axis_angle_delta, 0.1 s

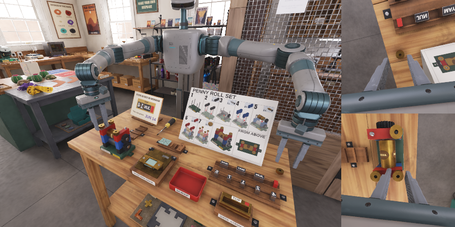R 797 -58 144, -1 1 -100, 98 -18 -1, 36. L 536 719 73, 0 1 -100, -8 -100 -1, 48. Base. Camera 1173 557 538, -76 -46 -46, -51 86 -1

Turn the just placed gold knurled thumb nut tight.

right position: 0.0 -0.1 0.0; rotation: 0.00 -0.02 1.00 38.5
left position: 0.0 0.0 0.0
base: 0.0 0.0 0.0
